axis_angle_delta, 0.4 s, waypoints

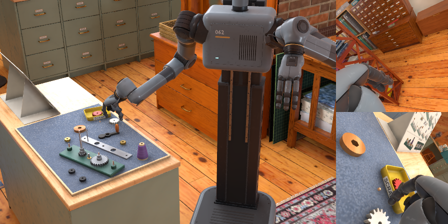R 103 -584 48, -24 3 -97, -29 -96 4, 43, tips 17 6 124, 27 87 125, 6 44 75, -13 40 66. L 563 217 439, 0 1 -100, -100 1 0, 96, tips 17 13 122, 29 -106 123, 6 -107 125, -18 -107 121. Base. Camera 1977 253 1094, -85 -26 -45, -27 96 -3

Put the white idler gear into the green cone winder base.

right position: -0.1 0.1 -1.9; gripper: 4.2; thumb: 0.0 0.0 0.0; index: 0.0 0.0 0.0; middle: 0.0 0.0 0.0; ring: 0.0 0.1 -0.1
left position: 0.0 0.0 0.0
base: 0.0 0.0 0.0
